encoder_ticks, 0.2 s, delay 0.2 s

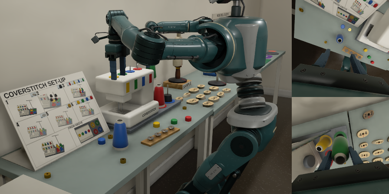R joints 93 36 -92 76 -88 90 -140, 557 -222 218, 1 0 -100, -1 -100 0, 51. L joints 119 79 -102 118 -77 102 -131, 356 357 304, -1 -1 -100, 16 -99 1, 64. Torso joints 376. Base. Camera -387 1366 599, 50 -81 -30, -85 -52 0
3109,2463,996,2912,1050,3069,453,51,3399,2950,891,3390,1175,3208,556,64,376,0,0,2048

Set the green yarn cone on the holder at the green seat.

3102,2462,994,2913,1045,3061,454,47,3399,2951,891,3390,1175,3208,556,64,376,0,0,2048
